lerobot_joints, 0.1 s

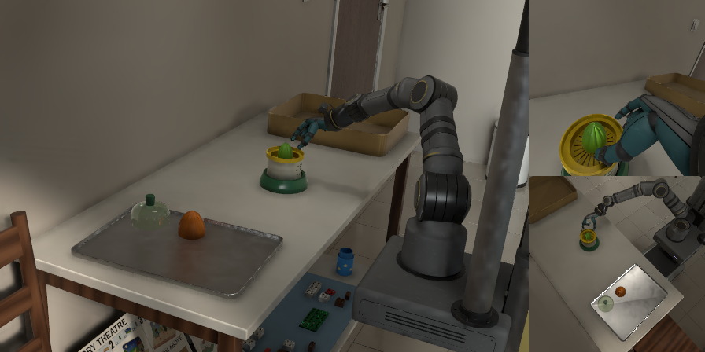R joints 71 47 32 76 32 24 -18, 542 -378 134, 51 40 -76, 64 -77 2, 37, tips 13 5 104, 13 73 105, 5 37 62. Torso joints 458. Base. Camera -130 1354 782, 38 -85 -38, -90 -43 6
{"j1.pos": 71.2, "j2.pos": 47.0, "j3.pos": 32.0, "j4.pos": 76.2, "j5.pos": 32.5, "j6.pos": 24.5, "j7.pos": -18.1, "grip.pos": 46, "thumb_x.pos": 13.0, "thumb_y.pos": 5.0, "thumb_z.pos": 104.4, "index_x.pos": 12.6, "index_y.pos": 72.8, "index_z.pos": 105.5, "middle_x.pos": 5.5, "middle_y.pos": 36.9, "middle_z.pos": 62.0, "t1.pos": 457.6, "forward.pos": 0.0, "left.pos": 0.0, "turn_left.pos": 0.0}

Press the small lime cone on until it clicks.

{"j1.pos": 71.7, "j2.pos": 40.4, "j3.pos": 31.9, "j4.pos": 78.6, "j5.pos": 32.6, "j6.pos": 28.7, "j7.pos": -15.0, "grip.pos": 47, "thumb_x.pos": 13.0, "thumb_y.pos": 5.1, "thumb_z.pos": 104.4, "index_x.pos": 12.7, "index_y.pos": 73.0, "index_z.pos": 105.4, "middle_x.pos": 5.5, "middle_y.pos": 36.9, "middle_z.pos": 62.1, "t1.pos": 457.6, "forward.pos": 0.0, "left.pos": 0.0, "turn_left.pos": 0.0}
